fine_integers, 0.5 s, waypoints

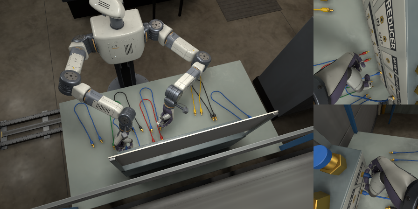R 718 -108 156, 57 31 -76, -1 -93 -38, 2, tips 14 35 105, 18 58 109, 7 45 63, -10 43 55, -22 42 51. L 642 90 170, 46 -78 -42, 0 -47 88, 14, tips 17 -26 107, 17 -68 108, 7 -43 75, -10 -40 67, -21 -39 59. Base. Camera 982 -53 1350, -37 13 -92, 27 96 2
71829,-10763,15563,-26438,1719,-8183,200,1406,3472,10548,1831,5836,10866,662,4509,6261,-1016,4318,5522,-2230,4201,5082,64161,8972,16970,20169,2948,4906,1415,1733,-2634,10665,1717,-6772,10764,652,-4325,7482,-975,-4039,6668,-2113,-3904,5930,0,0,0

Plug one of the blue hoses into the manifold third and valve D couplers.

71475,-10688,15444,-26418,1637,-8181,0,1975,5462,9328,2365,3296,9177,663,4457,6264,-1073,4369,5507,-2190,4196,5110,64314,8985,16842,20198,2948,4890,1470,1733,-2628,10667,1714,-6759,10765,651,-4369,7512,-979,-4044,6644,-2135,-3949,5899,-2,79,1
